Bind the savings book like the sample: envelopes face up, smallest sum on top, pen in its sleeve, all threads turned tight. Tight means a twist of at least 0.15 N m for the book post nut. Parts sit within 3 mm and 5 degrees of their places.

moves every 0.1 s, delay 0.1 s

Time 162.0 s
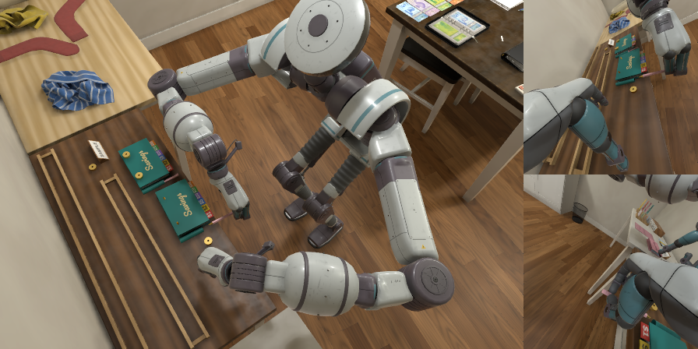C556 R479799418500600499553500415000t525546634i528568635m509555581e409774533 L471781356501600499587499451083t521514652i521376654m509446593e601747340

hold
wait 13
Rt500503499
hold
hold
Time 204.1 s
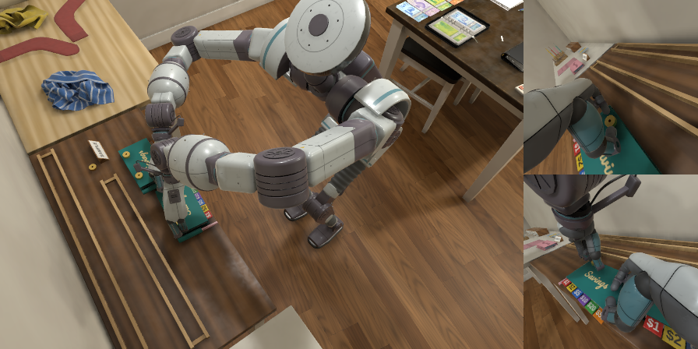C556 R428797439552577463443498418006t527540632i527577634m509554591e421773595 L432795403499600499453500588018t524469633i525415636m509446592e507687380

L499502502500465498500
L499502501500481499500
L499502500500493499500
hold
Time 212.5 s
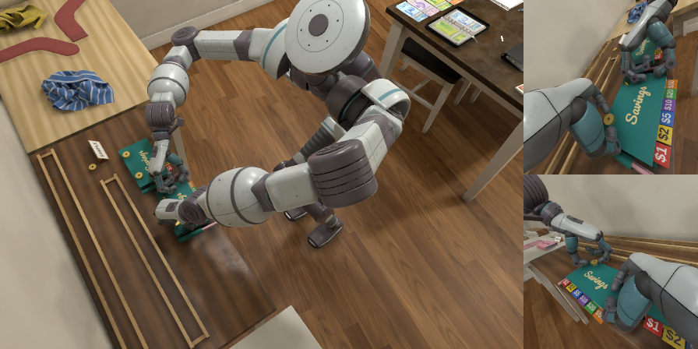C556 R428797439552577462443498418006t527540632i526577634m509554591e421773595 L432795402499600500598501481018t524469633i526415635m509446592e539667370

L500501500500489500500
L499501501500489500500
L499501499500489500500e511524478
L499500499500490500500
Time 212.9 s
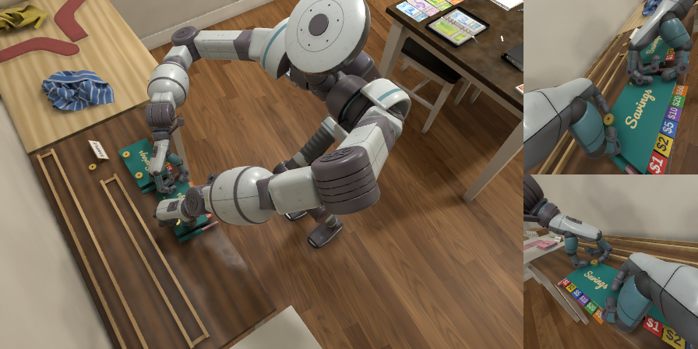C556 R428797439552577462443498418006t527540632i526577634m509554591e422773595 L432795402499600500600501494018t524469633i526415635m509446592e542671365

L500501500500486500500e510529478
L500501501500475500500e506537477
L500501500500465500500
L500501500500458500500e480511504
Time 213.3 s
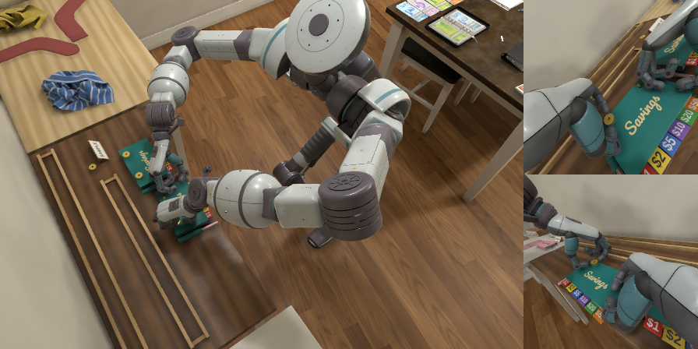C556 R428797439552577462443498418006t527540632i526577634m509554591e422773595 L432795402499600500597500526018t524469633i526415635m509446592e544683357

L500501501499450500500e464498519
L500501503499442500500e451494530
L500501503499438499500e445495536
L500502503499438499500
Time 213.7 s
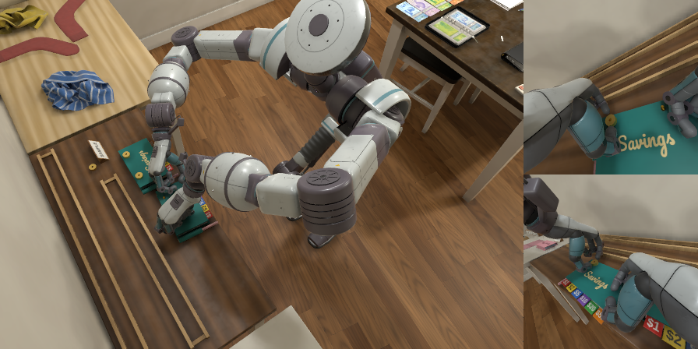C556 R428797439552577462443498418006t527540632i527577634m509554591e421773595 L433795402498600501552500585018t524469633i526415635m509446592e528683366

L500502502499438498500e447506538
L499502503499438498500
L498501503499438498500e458516530
L498501503500441498500
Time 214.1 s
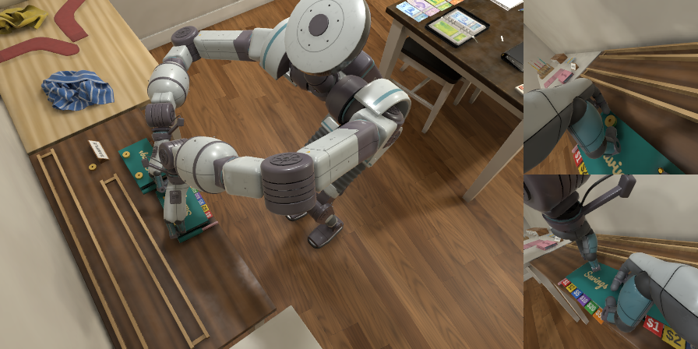C556 R428797439552577463443498418006t527540632i527577634m509554591e421773595 L433795403499600500470500595018t524469633i526415635m509446592e510688377

L498502502500452498500e475517517
L499503502500466498500
L498502501500482499500
hold
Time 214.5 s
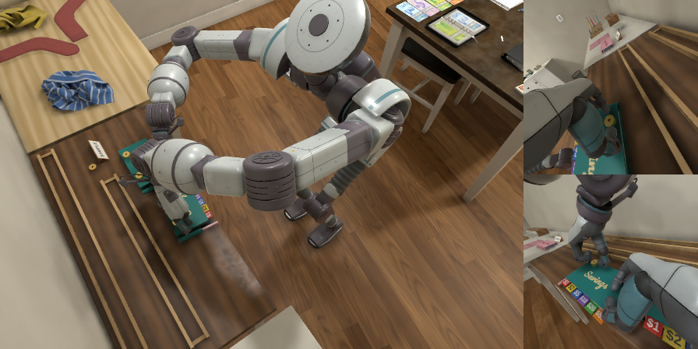C556 R428797439552577463443498418006t527540632i527577634m509554591e421773595 L432795404500600499427501568018t524469633i526415635m509446592e503693381

hold
hold
L501502500
Lt500496500i500503500
L501502500i500504500
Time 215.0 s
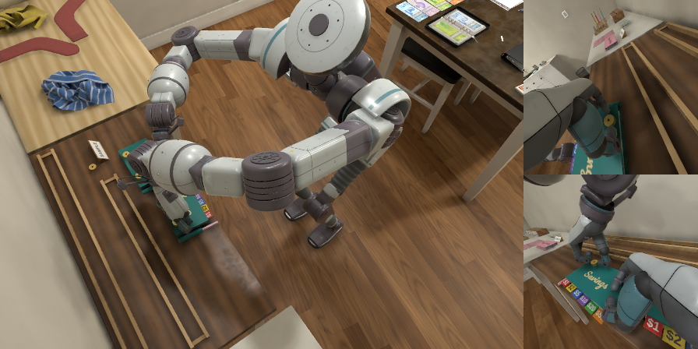C556 R428797439552577462443498418006t527540632i527577634m509554591e422773595 L433796404500600499427501568018t524469633i526415635m509446592e503694381

Lt500496500i500504500
Li501504500
Lt500498500i501504501
Lt500503500i501504501
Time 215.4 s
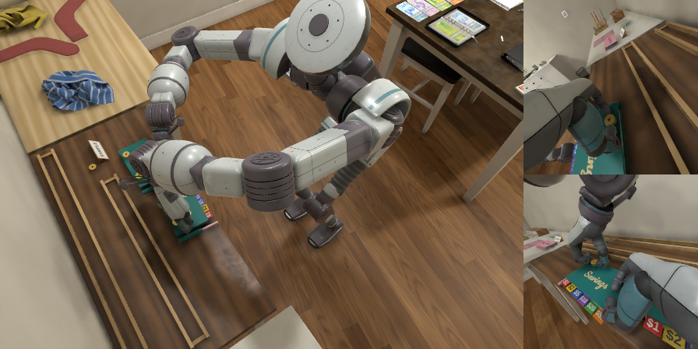C556 R428797439552577462443498418006t527540632i527577634m509554591e422773595 L433796404500600499427501568011t524465633i526420635m509446592e503694381

L500501499500502500500i500504500
L500501499500512500500t500501500i500501500
L500501499500525500500t500496499i500503498m500500499
L500500499500540500500t501492498i501506497m500500496e516485491
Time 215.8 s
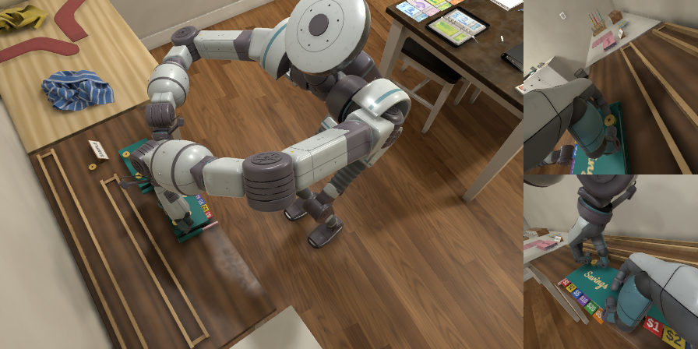C556 R428797439552577462443499418006t527540632i527577634m509554591e422773595 L433796403500600499434501575012t524467633i527423635m509446592e505692380

L501501498500552500500t500491497i501508496e526494477
L502500498500559500500i501507497m500500496
L502501497500562500500t500492498i502509497m500500496
L501500497500562501500m500500496e549490466
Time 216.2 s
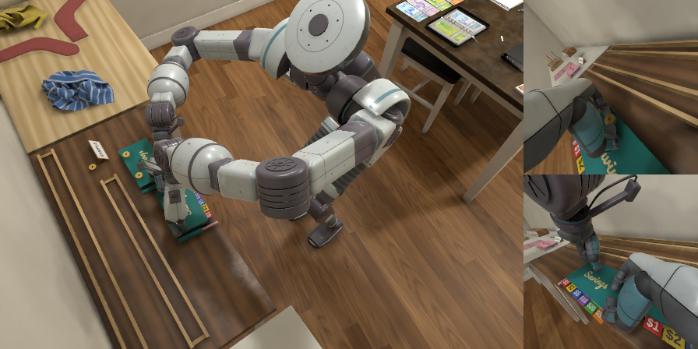C556 R428797439552577462443498418006t527540632i527577634m509554591e421773595 L433796403501600499499501600008t525463632i526424635m509446588e517689370

L501500498500562501500m500500496e554495464
L500500498501562501500t500493497m500500496e557498465
L500501498501560501500
L499500498501554501500m500500497e547506474
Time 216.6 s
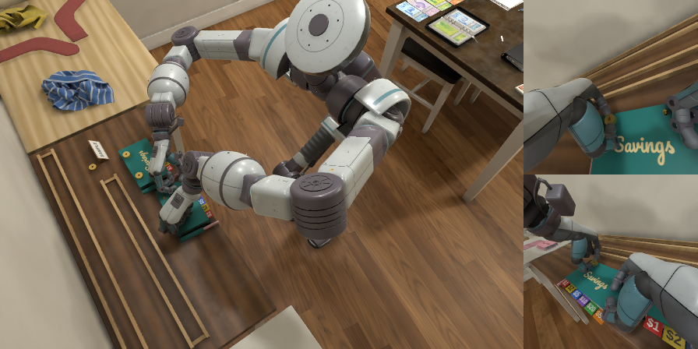C556 R428797439552577462443498418006t527540632i527577634m509554591e422773595 L433796402500600499575501566007t524462633i527424636m509446582e538688358

L499501498501547501500e536501483
L498501499502542500500m500499498
L498500499502535500500
L498500498502528501500e508490501
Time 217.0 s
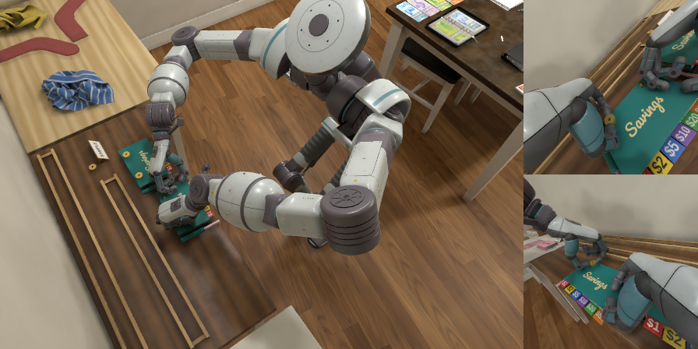C556 R428797439552577463443498418006t527539632i527577634m509554591e421773595 L433796401500600499600500508008t524463633i527424635m509445580e548687354

L499501498501523501500e503493502
L498500498501521500500e505507495
L497500498501521500500e510530484
L497500498502522500500e513549477
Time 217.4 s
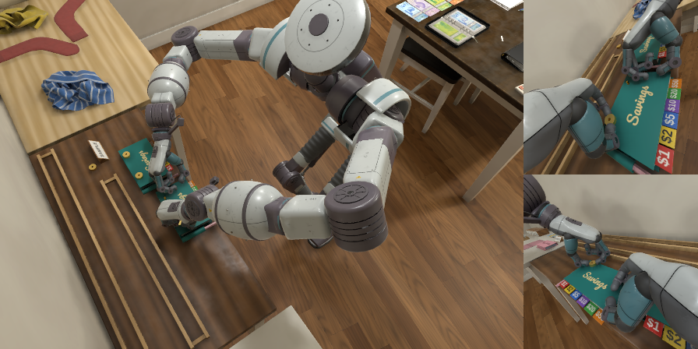C556 R428797439552577462443498418006t527540632i527577634m509554591e421773595 L432796401499600499597500476008t525463633i527424635m509445579e550689352

L497500498501524500500e513563475
L497500498501527500500
L498501498501529500500
L498501499501529499500
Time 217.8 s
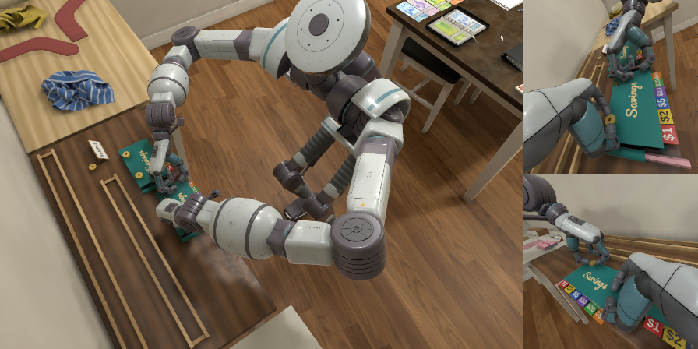C556 R428797439552577462443498418006t527540632i527577634m509554591e422773595 L432796402499600500580501439008t525463633i527424636m509445579e553711345

L498501499501533499500
L497501499501540499500e473533506
L497501499501546499500
L497501500500552499500e452522519
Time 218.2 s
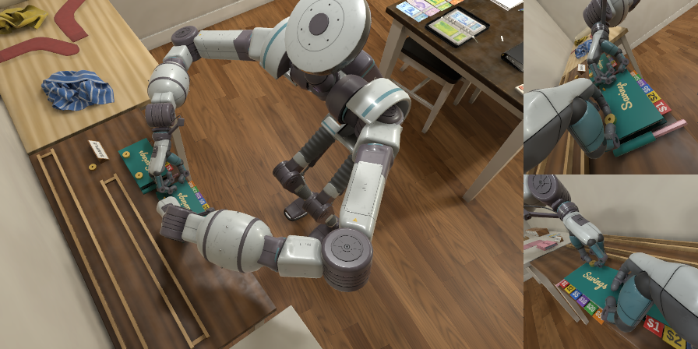C556 R428797439552577462443498418006t527540632i527578634m509554591e421773595 L431796402499600500546501411008t525463633i527424636m509445579e544724346

L497501500500558499500e445516526
L497501501500562498500
L498501501499562498500e439500537
L499501502499561498500e445490538
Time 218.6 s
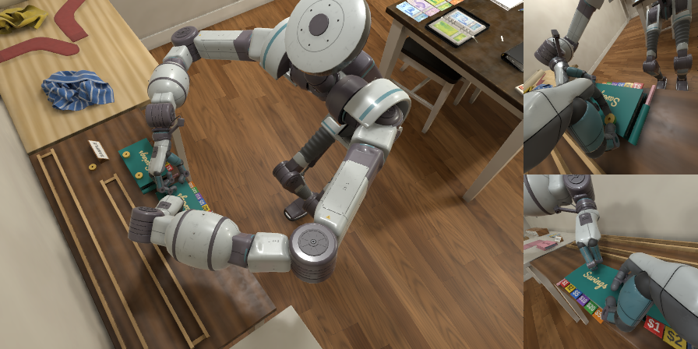C556 R428797439552577462443498418006t527540632i526578634m509554591e421773595 L431796403499600501468501405008t525462632i527423636m509445579e522729357

L500500501498560498500e453487536
L500501501498561498500e461490533
L501501501498561499500e470489527
L500500501498552499500e478475523
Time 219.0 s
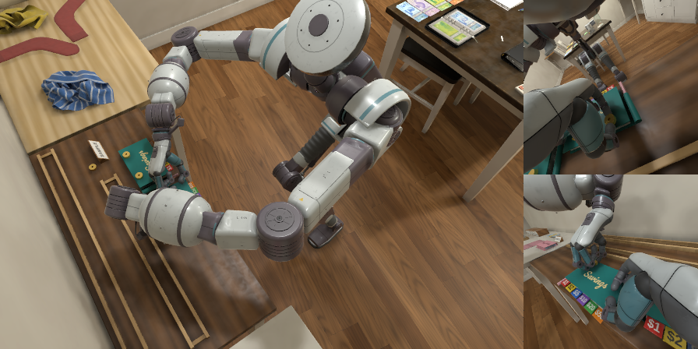C556 R428797439552577462443498418006t527540632i526578634m509554591e421773595 L431796404500600501408500460008t524462632i527423636m509445579e507725368

L501500500498539499500e486475516
L500500500498522499500
L500501500499509499500
hold
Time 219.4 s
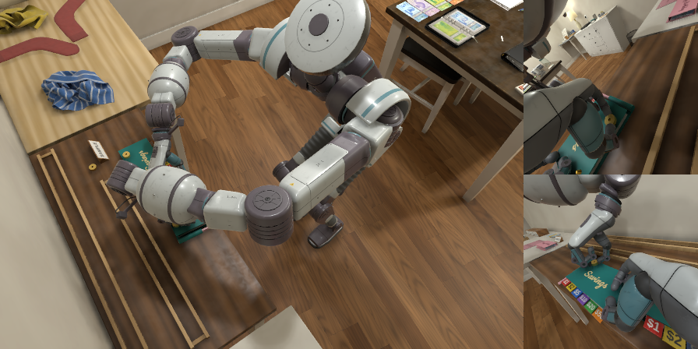C556 R428797439552577462443498418006t527540632i526578634m509554591e422773595 L432796404500600500400500506008t524463633i527424635m509445579e504719372

hold
L499500500t501494498i501507496
L499499500t500498500i500503499
Lt500501500i500500501
Li500499500
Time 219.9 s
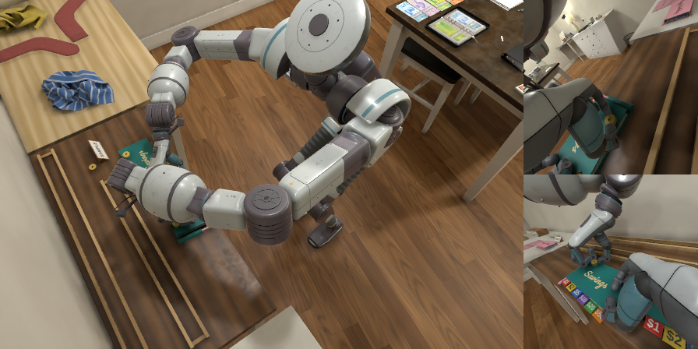C556 R428797439552577462443498418006t527540632i526578634m509554591e422773595 L432796404501600500400501506009t524464633i527424636m509445579e504718372

Lt500501499
L499500500500498500500i500499499
L499499500500488500500t500503499i500498499e500501499
L498499499500475500500t500506500i499492499m500501503
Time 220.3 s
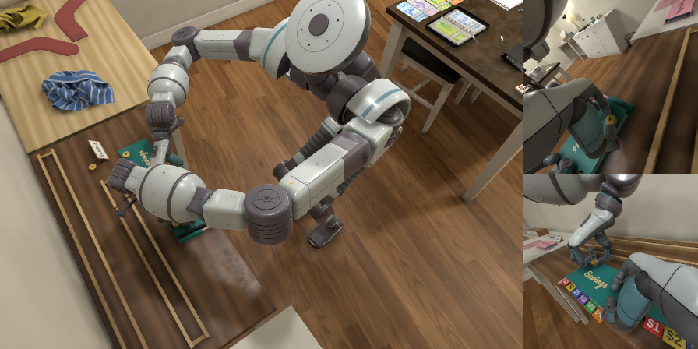C556 R428797439552577462443498418006t527540632i526578634m509554591e422773595 L432795404501600499400501500012t524466632i527421635m509445579e504719372

L497500498501459500500t500505501m500500507e510507489
L497501497501446500500t500501501i499495500m500502509
L498501497501439500500i499499500m500500508e529509473
L499501496501438500500m499500506e538505468
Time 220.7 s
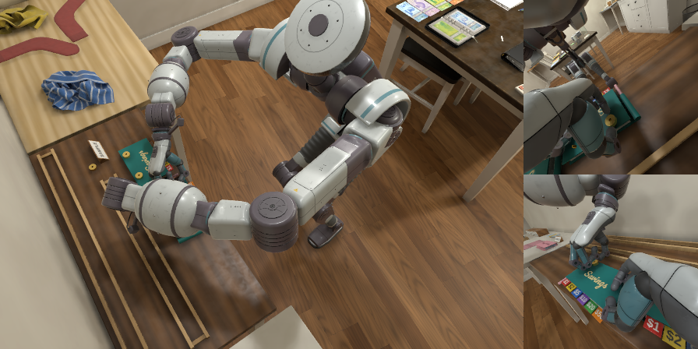C556 R428797439552577462443498418006t527540632i526578634m509554591e421773595 L431795403501600499422500438018t524469633i526414635m509446588e511722366

L499499496502438501500m499499504e548499464
L500500496502437501500e554497463
L500500496502437501500e558492465
L501500497502438501500e560486469
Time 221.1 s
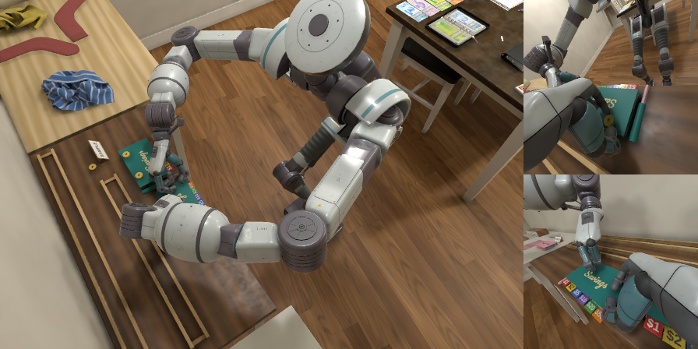C556 R428797439552577462443498418006t527540632i526578634m509554591e422773595 L431795402501600499507499400018t524469633i525415635m508446592e530720353

L502499498502443502500e554480476
L502499498501448502500e545471484
L502499498501455502500e533462494
L501500499501462502500
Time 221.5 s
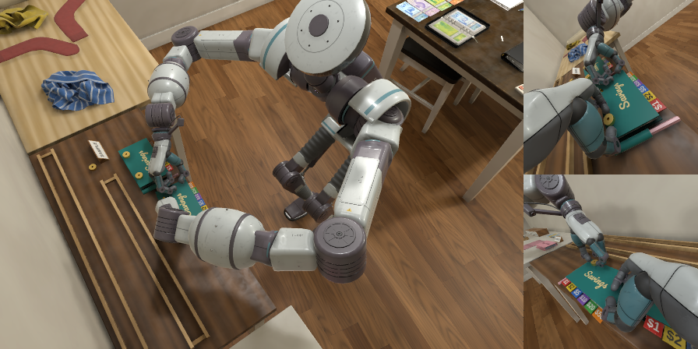C556 R428797439552577462443498418006t527540632i526578634m509554591e422773595 L431795401501600500564499423018t524469633i525415635m508446592e547708348

L502501500501468502500e511452509
L501501500500470501500
L501500500500473501500
L501500501500479501500
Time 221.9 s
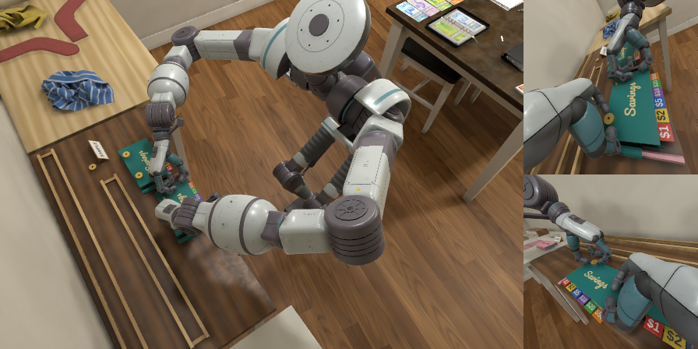C556 R428797439552577462443498418006t527540632i526578634m509554591e422773595 L432795401500600501590501457018t524469633i525415635m508446592e548687354

L501501500500485501500
L501501499499488500500
L501500499499489499500e484465531
L501500500499489499500e492480518
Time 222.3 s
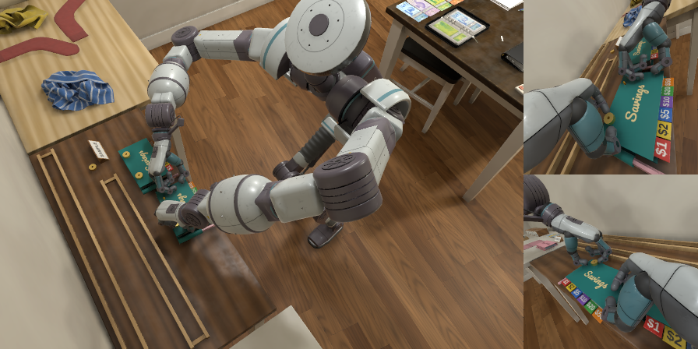C556 R428797439552577462443498418006t527540632i526578634m509554591e422773595 L432795401499600501597501474018t524469633i525415635m508446592e541668368

L501502499500488499500e499496504
L500501499500488500500
L500501501500488500500
L499500500500488500500e513524477
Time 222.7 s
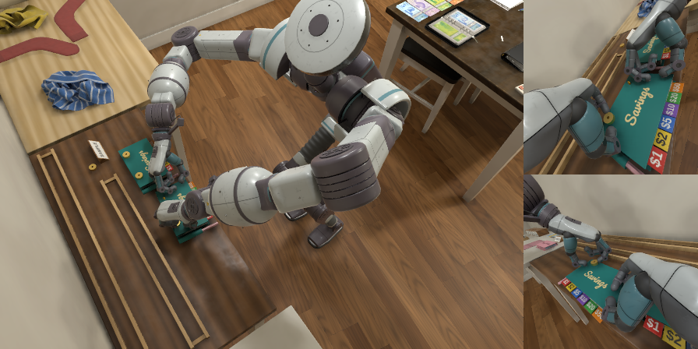C556 R428797439552577462443498418006t527540632i526578634m509554591e421773595 L433795401499600500600501491018t524469633i525414635m508446592e542670366

L499500500500488500500e511528477
L500501500500481500500e509532477
L501501500500470500500
L501501500500462501500e489518496
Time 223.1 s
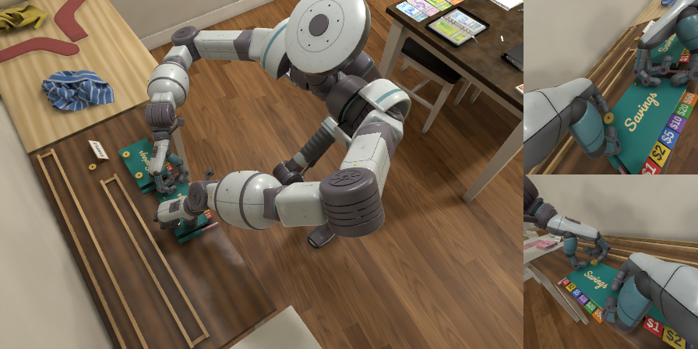C556 R428797439552577462443498418006t527540632i526578634m509554591e422773595 L433795401500600501598500518018t524469633i525414635m508446592e545681358

L500501502499455500500e473503511
L500501503499447500500e457497524
L500501504499440499500e447495533
L500501503499438499500e443499538
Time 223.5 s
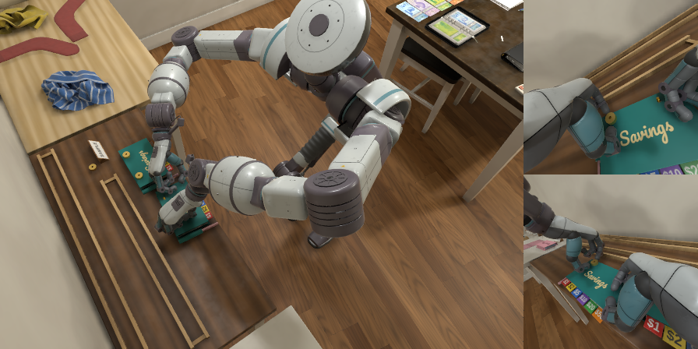C556 R428797439552577462443498418006t527540632i526577634m509554591e421773595 L433795402498600501563500578018t524469633i525414635m508446592e532682364

L500502503499438499500e444503539
L499502504499438499500
L498502504499437498500e453515533
L497502504500437498500e460519528
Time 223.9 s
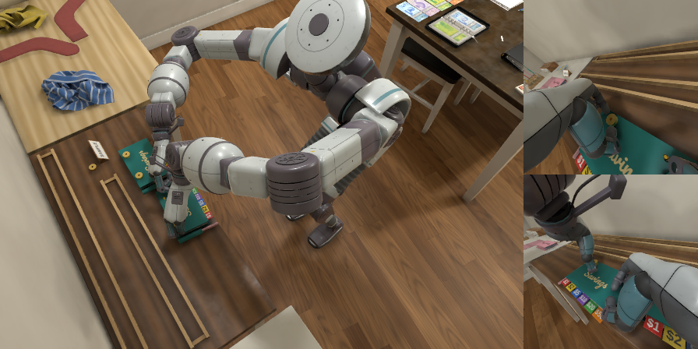C556 R428797439552577462443498418006t527540632i526577634m509554591e422773595 L434795403498600500482500598018t524469633i525414635m508446592e512686376

L497501503500445498500e469519521
L498502502500457498500
L498502501500473498500
hold
